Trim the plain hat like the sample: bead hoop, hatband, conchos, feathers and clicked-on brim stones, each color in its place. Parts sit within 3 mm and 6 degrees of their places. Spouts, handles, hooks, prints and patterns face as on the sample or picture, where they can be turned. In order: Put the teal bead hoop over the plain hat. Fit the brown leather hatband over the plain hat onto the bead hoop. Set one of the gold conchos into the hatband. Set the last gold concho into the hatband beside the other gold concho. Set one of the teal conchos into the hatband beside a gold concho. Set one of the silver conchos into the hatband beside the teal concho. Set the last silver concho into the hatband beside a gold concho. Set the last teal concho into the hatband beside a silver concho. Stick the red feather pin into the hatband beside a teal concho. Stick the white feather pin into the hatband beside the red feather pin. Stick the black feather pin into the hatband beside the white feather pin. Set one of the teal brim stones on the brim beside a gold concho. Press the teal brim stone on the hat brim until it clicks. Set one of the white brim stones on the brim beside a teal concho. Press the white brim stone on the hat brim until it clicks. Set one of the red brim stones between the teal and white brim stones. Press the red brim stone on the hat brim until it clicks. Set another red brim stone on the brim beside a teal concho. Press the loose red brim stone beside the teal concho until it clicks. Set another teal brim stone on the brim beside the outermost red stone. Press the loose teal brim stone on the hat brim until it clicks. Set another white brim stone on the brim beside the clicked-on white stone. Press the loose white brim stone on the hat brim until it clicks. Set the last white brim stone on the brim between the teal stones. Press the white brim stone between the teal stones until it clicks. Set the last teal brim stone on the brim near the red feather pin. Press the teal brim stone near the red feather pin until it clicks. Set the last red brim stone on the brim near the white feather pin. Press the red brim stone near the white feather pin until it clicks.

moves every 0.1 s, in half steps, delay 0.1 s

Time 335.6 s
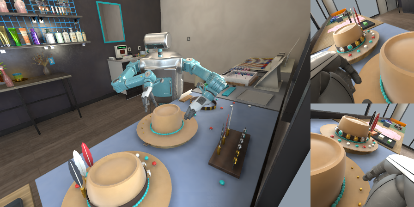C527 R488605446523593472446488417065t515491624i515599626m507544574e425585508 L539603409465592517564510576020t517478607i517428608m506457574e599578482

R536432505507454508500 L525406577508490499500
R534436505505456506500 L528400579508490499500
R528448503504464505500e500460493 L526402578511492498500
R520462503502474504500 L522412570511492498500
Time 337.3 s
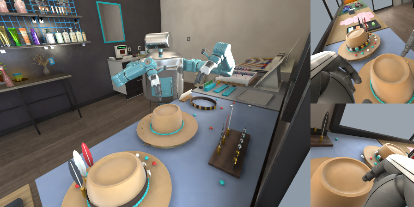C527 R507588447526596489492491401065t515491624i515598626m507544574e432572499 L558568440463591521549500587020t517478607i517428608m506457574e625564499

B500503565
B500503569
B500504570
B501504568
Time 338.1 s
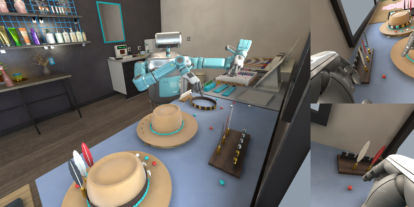C527 R565588454528596500530491405065t515491624i515598626m507544574e476572473 L615568467458590505512501599020t517478607i517428608m506457574e654565547

B500501516
hold
hold
hold
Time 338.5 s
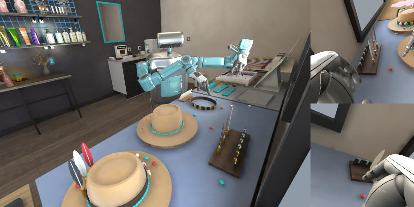C527 R573588457528596502536491407065t515491624i515598626m507544574e483572471 L623568473457590502506501600020t517478607i517428608m506457574e657565556

hold
hold
hold
R503504502499494502500
R510510507500486503500
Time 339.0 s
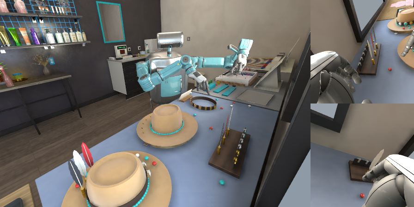C527 R573588457528596502536491407065t515491624i515598626m507544574e483572471 L622568473458591502506500600020t517478607i517428608m506457574e657564555

R516518512499476504500
R521524516498468506500
R524530521498460509500
R529534525497452510500
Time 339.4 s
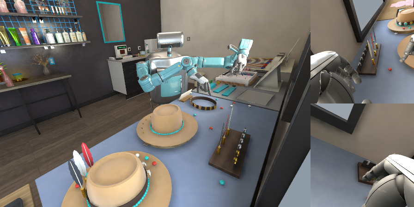C527 R576591460524597505551492414065t515491624i515598626m507544574e483574471 L622568473458591502506500600020t517478607i517428608m506457574e657564555

R531536526496448509500
R532536527496448509500
R532536527494450508500
R532536527492450507500
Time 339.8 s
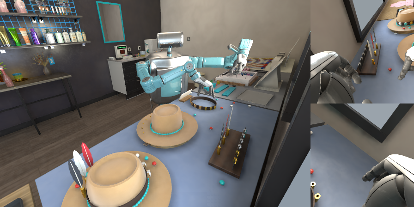C527 R582599465514599509579495438065t515491624i515598626m507544574e486576472 L622568473458591502506500600020t517478607i517428608m506457574e657564555

R531538526492448507500
R531538526491448508500
R529536527491450506500
R529534527489450504500
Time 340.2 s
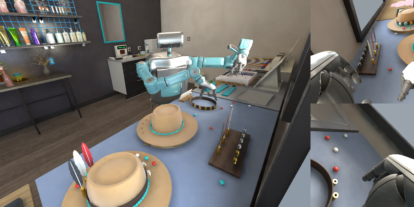C527 R588607471505600507596498472065t515491624i515598626m507544574e492578474 L622568473458591502506500600020t517478607i517428608m506457574e657564555

R525530524490456503500e529502512
R520526520493464502500e526498509
R515518514494474501500e518496506
R510512510497484500500e512496504
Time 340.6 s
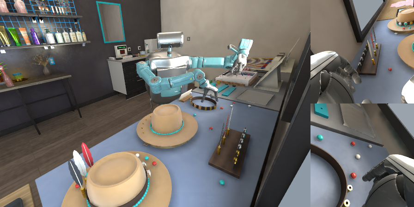C527 R593613476501600502600499504065t515491624i515598626m507544574e499579477 L622568473458591502506500600020t517478607i517428608m506457574e657564555

R505504504497492500500
hold
R500500500500500500500
hold
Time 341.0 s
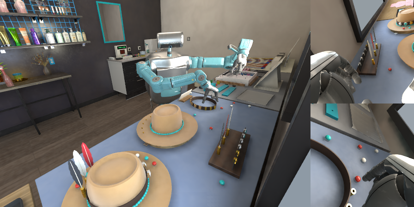C527 R595615477500600500599500512065t515491624i515598626m507544574e501578477 L622568473458591502506500600020t517478607i517428608m506457574e657564555

R500502500
R500514500e497496498
R500530500e495496496
R498544499e496508499
R500550500502502501500
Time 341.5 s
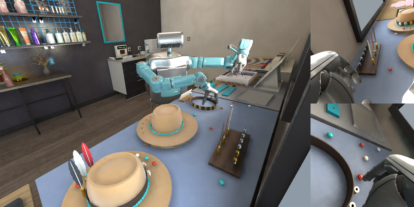C527 R595619477500600500599500512065t515491624i515598626m507544574e500578477 L622568473458591502506500600020t517478607i517428608m506457574e657565555

R500544500
R500532500
R500516500
R500506500
